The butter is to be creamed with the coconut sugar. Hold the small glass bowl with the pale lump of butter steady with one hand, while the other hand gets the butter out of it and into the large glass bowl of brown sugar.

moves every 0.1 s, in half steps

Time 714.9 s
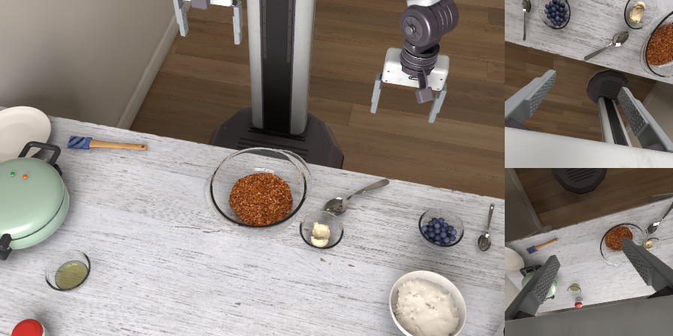C554 R475687470500600500597500475104e432614513 L572710435500600500403500525104e599624490

R498498503500500500460 L498498503
R499498502498496499460 L497498501499502502500
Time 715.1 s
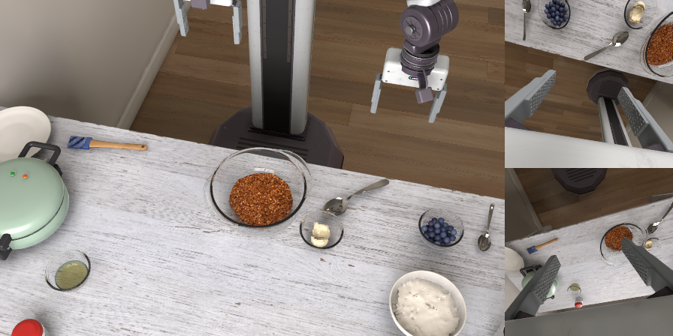C554 R475687470500600500597500475099e432614513 L572710436500600500403500525104e599624490

R502498497498490499460e508496503 L496496499
R507496490495480497460e512486510 L493494496497506508500
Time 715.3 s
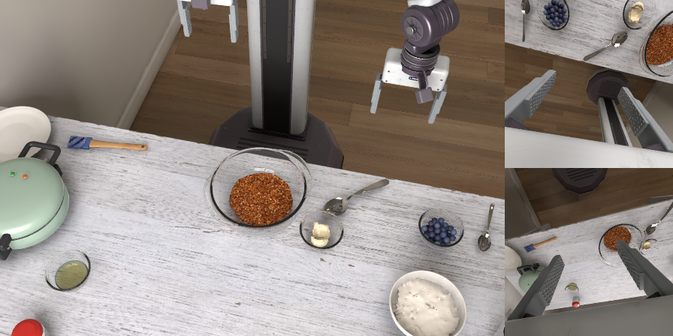C554 R476687469501600499598499479082e432614514 L571710435499600500403499526104e599624490

R515492481493468496460e520478518 L487490491495512511500
R520488473489454495464e519480515 L484488485493518517500
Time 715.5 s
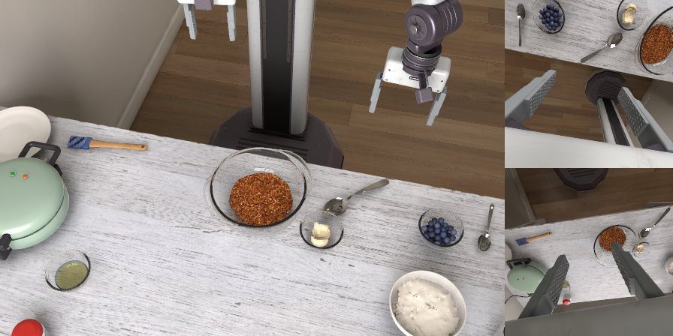C554 R477686467502600497600497491064e433612515 L570709434494600498405495531104e600625490

R523486465486442496500e519486508 L479486481491520521500
R525486459483434493500e515494503 L478486479490522522500
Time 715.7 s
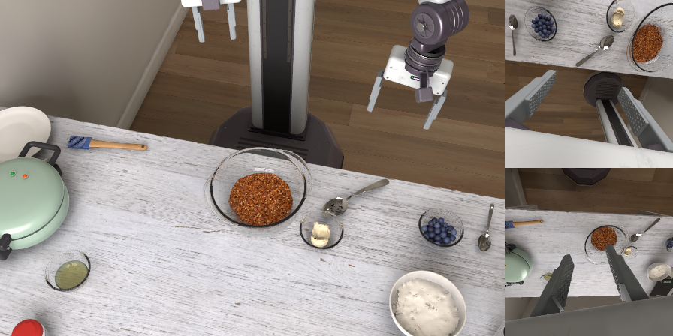C554 R480685463505600493599496511046e435610517 L568708432487599496408489537104e602626491

R528484454480428494500e512500496 L476484475487524523500
R531484453478426497500e511504490 L474482474485526523500
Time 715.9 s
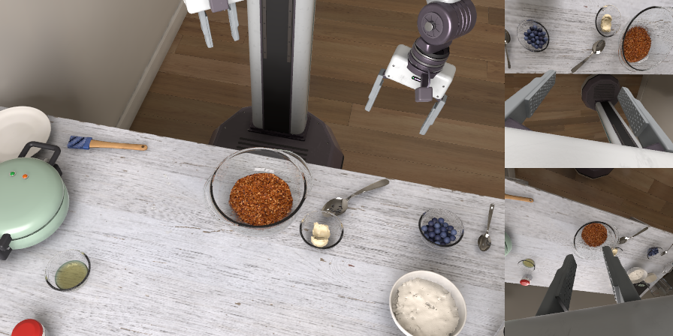C554 R483683459509599488593496535042e436610517 L566707429479598493412484545104e605627492

R531482453477426499500e514504490 L473480475484526525500
R531482453476426501500e514502493 L473480475484524525500
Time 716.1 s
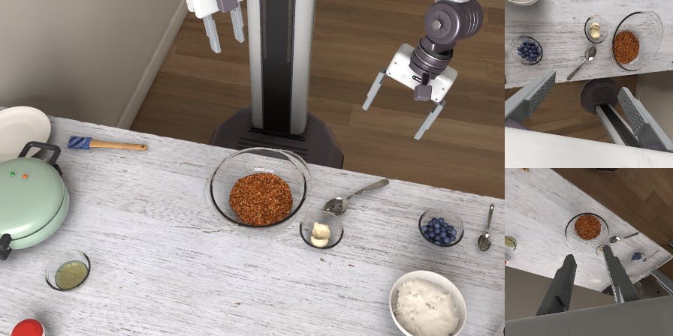C554 R486682454512598484582499557042e437610516 L564705426470595490418480554104e607629492

R531482453475428502500e515500495 L476480475482524524500
R529482452472428506500e517500497 L474480474482524524500
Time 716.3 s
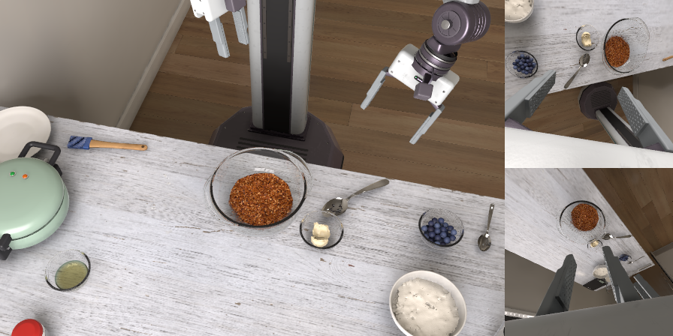C554 R489680449516596479566506575042e439610516 L561703423462592487425477561104e610631493

R529482452471428507500e516502494 L476480475480524523500
R529480452470428506500e516502494 L475480476480522523500
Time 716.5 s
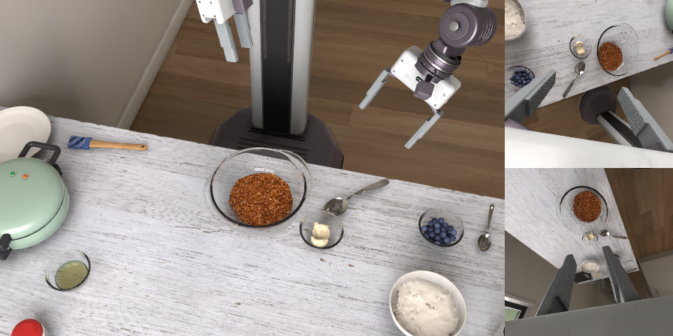C554 R491679445518595475551513585042e440609516 L560702421456589486430476567104e612634493

R531480453468430508500 L475478476479522522500
R528482454466430511500 L476480475476522522500
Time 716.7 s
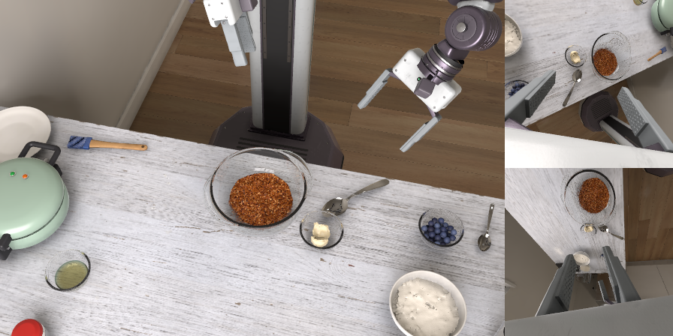C554 R495677439523592469523525594042e441609516 L557700418447583483439476575104e614636493

R530480455467432514500 L474478474476522522500
R529480452466432516500 L476478475476520522500
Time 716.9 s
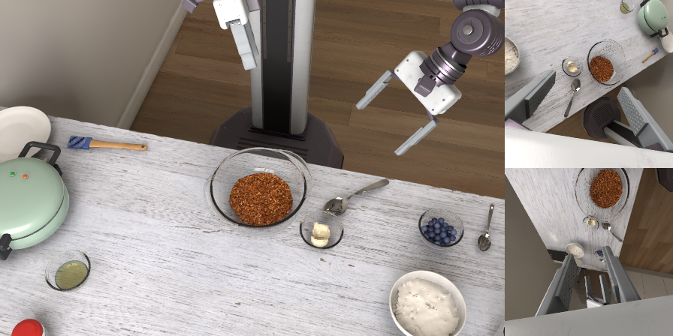C554 R497676436525591466506534594042e443610515 L555698416441579481444478580104e616639493

R531480453463434516500 L476476475474518521500
R528482454462436518500 L478476476474518521500
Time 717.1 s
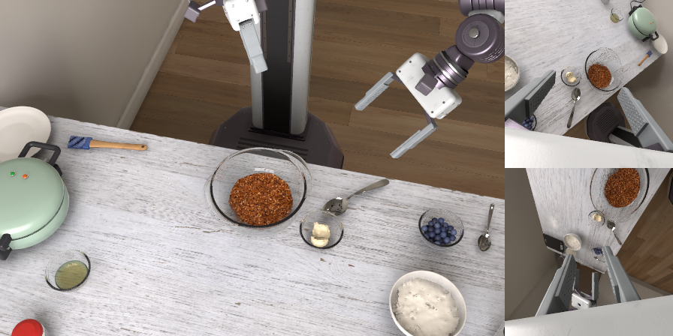C554 R501673429529587460478546586042e445610515 L553696412433571478453482586104e617642493

R530480455462436518500 L477476477472518520500
R530480455462438521500 L477476477472516520500
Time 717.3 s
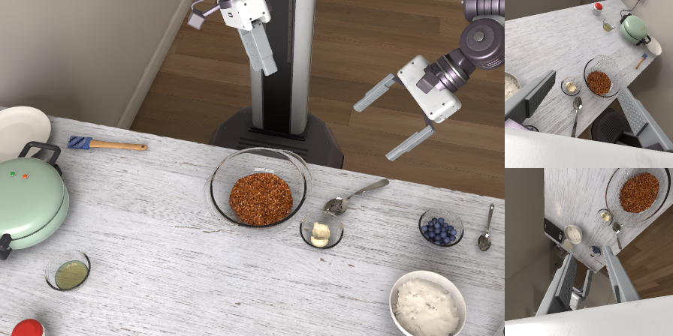C554 R504672426532585457462553576042e446610514 L551694410428566477458485589104e618644493

R528482456462442521500 L478480479472514520500
R524484463465450520500e525506490 L482480481476512518500
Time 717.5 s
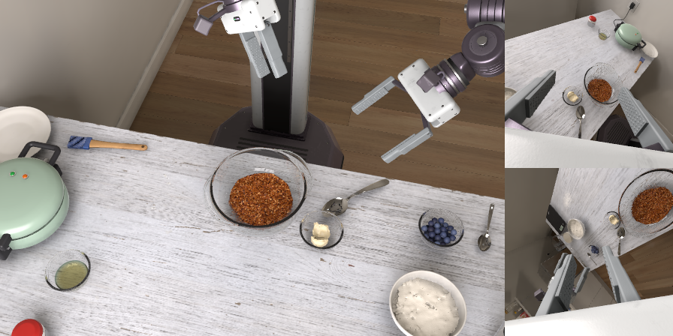C554 R507670420535581453441558556042e448611513 L549692407422557475464493593104e619647492

R519484467467456517500e519508489 L485482483478510515500
R514486478475468512500e512510489 L486484488483508511500
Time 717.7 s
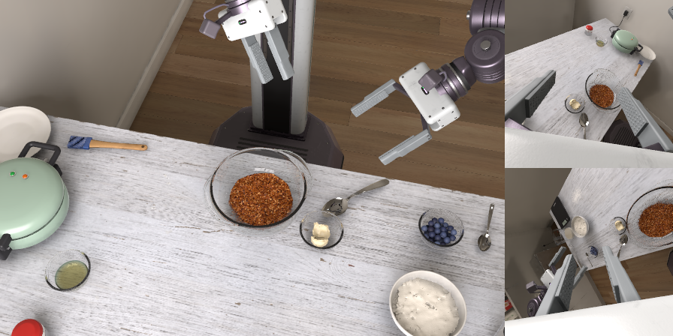C554 R510669417538578450431560540042e450611513 L547691405419552474468497595104e620650492

R509490487483480508500e505516484 L489490495490504508500
R503494495491490506500e504512486 L493492500494502506500
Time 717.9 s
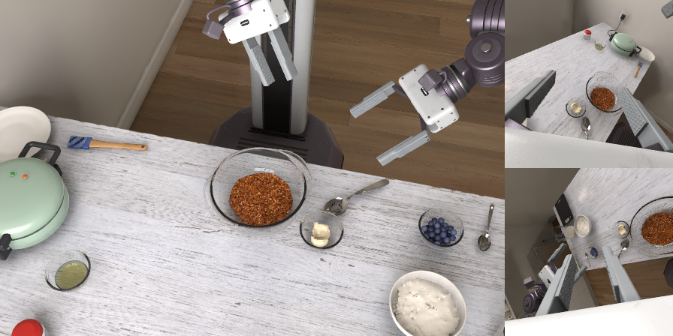C554 R510668415539576449427560533042e450612512 L546690405417549473469499595104e620651491

R500498500496496502500
hold
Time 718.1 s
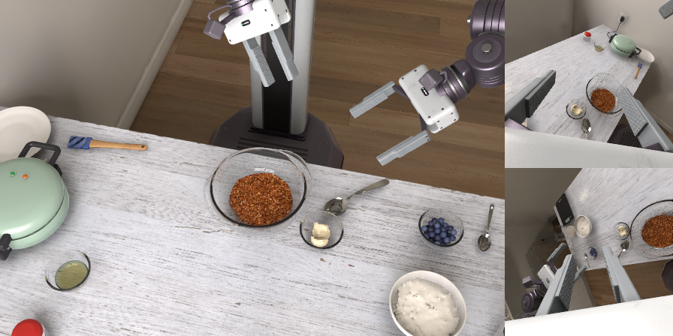C554 R511668415539576448426559532042e450612511 L547690404417548473469500595104e621652492

hold
L498498503
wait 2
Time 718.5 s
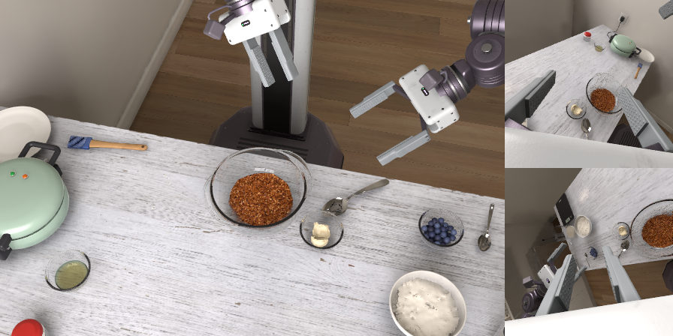C554 R510668415539576448426559532042e450613511 L547690404417548473469500595104e621652492

R497496505 L497496505
R496496507
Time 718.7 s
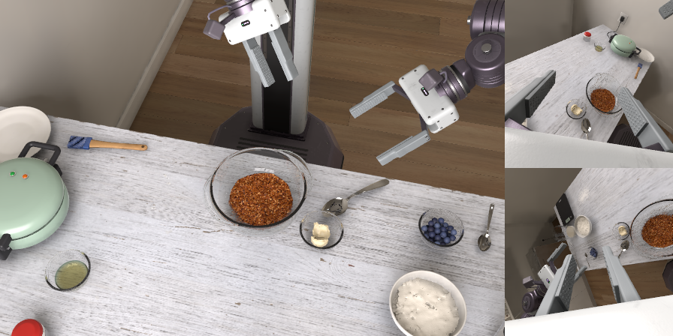C554 R510668415539576448426559532042e450613511 L547690405417548473469500595104e621652492

L497496505
hold
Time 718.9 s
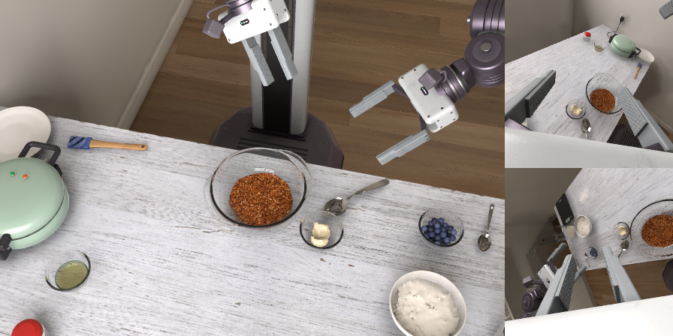C554 R510668416539576448426559532042e450612511 L546689405417548473469500595104e621652492

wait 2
R499500504 L498500503
R499506504e508514495 L498506503e496510495
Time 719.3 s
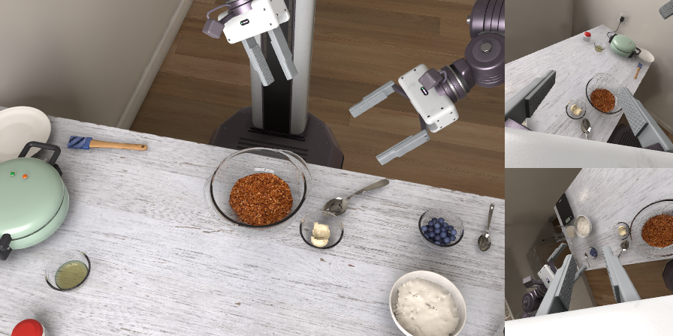C554 R510668416539576448426559532042e450612511 L546690405417548473469500595104e621652492

R498516503e508524495 L498514503e496520495
R498526503e506534494 L499526504e496530495
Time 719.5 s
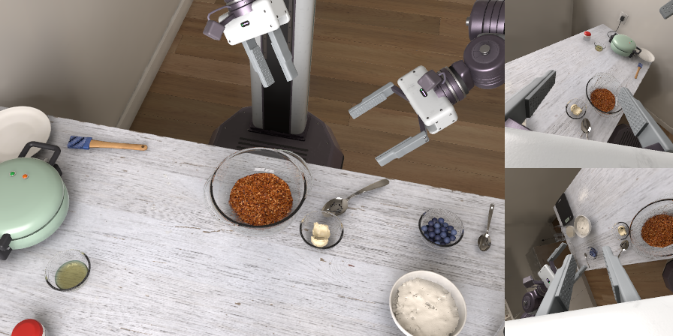C554 R510670416539576448426559533042e450614511 L546691405417548473469500595104e621653492

R498534503e504542493 L498532503e496538495
R498544503e504550493 L498544503e496546495
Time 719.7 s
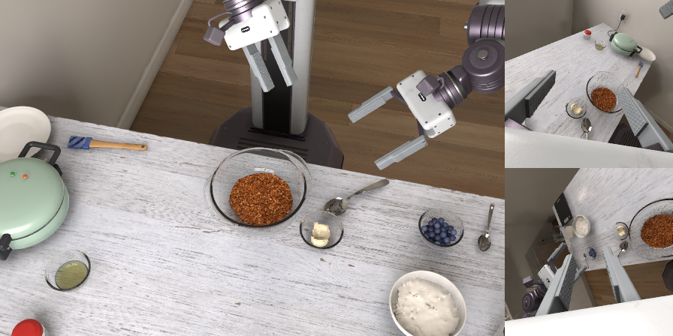C554 R510673416539576448426559532042e450617511 L546694405417548473469500595104e621656492

R498552503e503556492 L498552503e496552495
R498556503e503556492 L498556503e497554493
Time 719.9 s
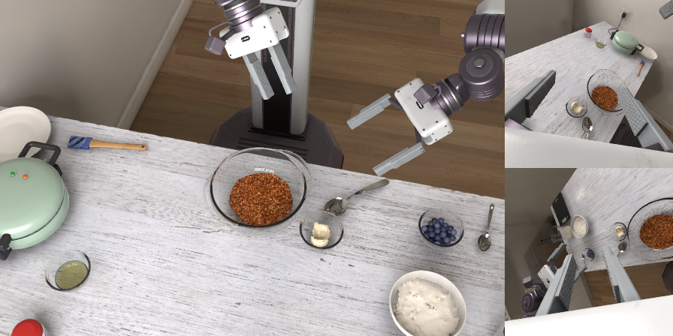C554 R510678416539576448426559532042e450622511 L546699405417548473469500595104e621661492

R498554503e503554492 L499554504e497552493
R498548503e504552493 L501546503e496550495
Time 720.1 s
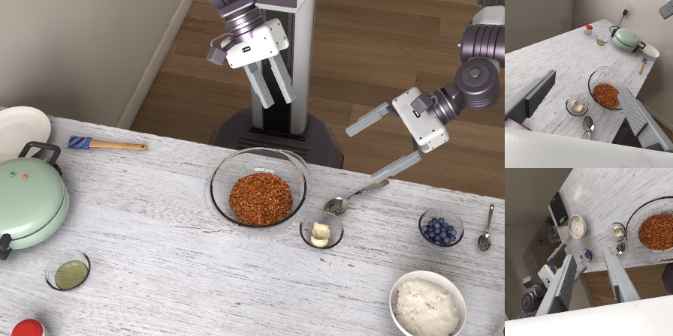C554 R510684416539576448426559532042e450627511 L546705405417548473469500595104e621666491

R498544503e504552493 L499544504e496548495
R499542504e506550494 L498540503e494546494
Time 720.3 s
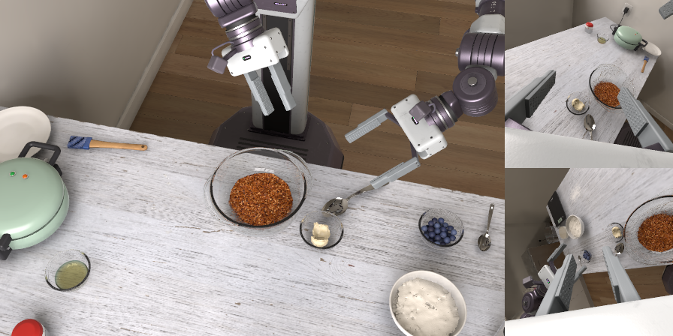C554 R510688416539576448426559532042e449631511 L546710405417548473469500595104e621671492

R498544503e504550493 L498544503e494546494
R498542503e504550493 L499542502e494544494
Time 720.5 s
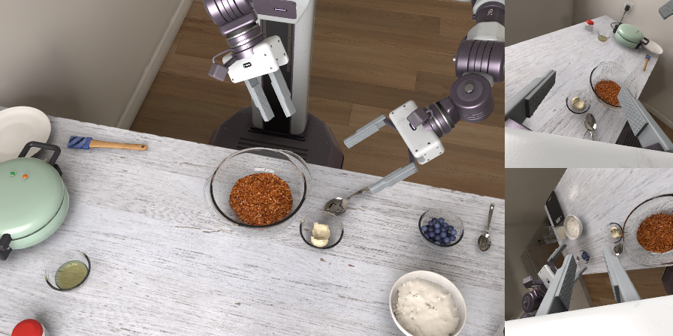C554 R510692416539576448426559532042e450635511 L546714405417548473469500595104e621675491

R498542503e503550495 L498542503e496546495
R498544503e505552496 L498542503e496548495
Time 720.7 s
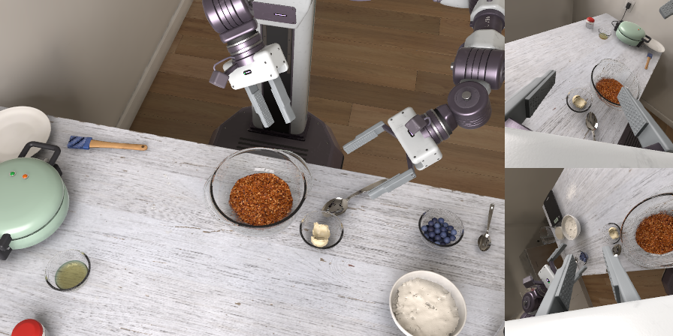C554 R510697416539576448426559532042e449640511 L546718405417548473469500595104e621679491

R498546503e505554496 L498546503e496550495
R499548504e504556493 L499548502e496552495
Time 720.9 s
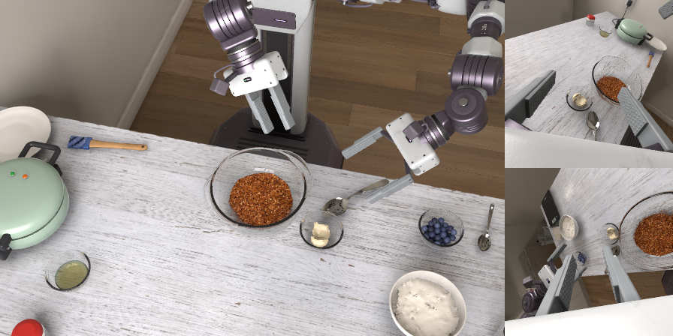C554 R510700416539576448426559532042e450645511 L546722405417548473469500595104e621684491

R501544503e504554493 L499544502e496548495
R498546503e504552493 L498544503e496548495
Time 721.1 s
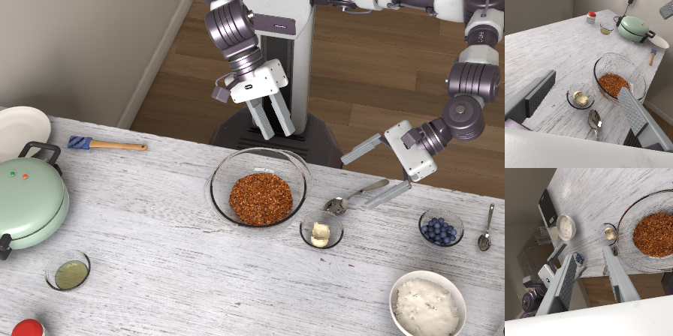C554 R510706416539576448426559532042e449649511 L546728405417548473469500595104e621689491

R498544503e505550496 L499542504e496546495
R498546503e505552496 L498544503e496548495
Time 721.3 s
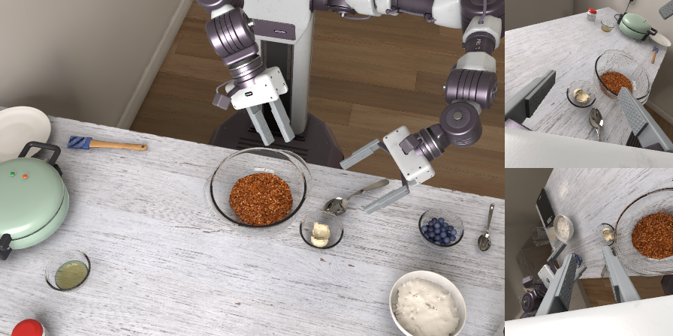C554 R510711416539576448426559532042e449654511 L546732405417548473469500595104e621693491

R498544503e505552496 L499544502e496548495
R498546503e503554495 L498546503e496550495
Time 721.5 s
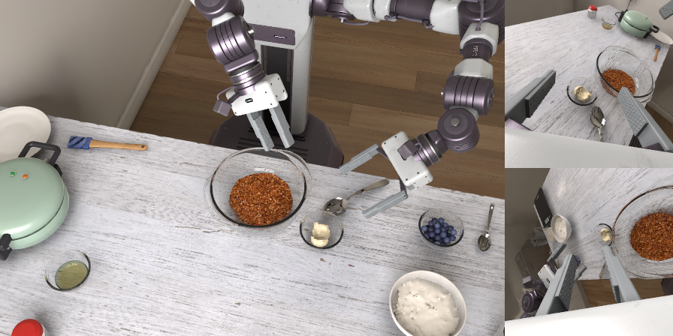C554 R510715416539576448426559532042e450658511 L546737405417548473469500595104e621698491

R498546503e503552495 L498546503e498550496
R498546503e504552493 L499546504e498550496
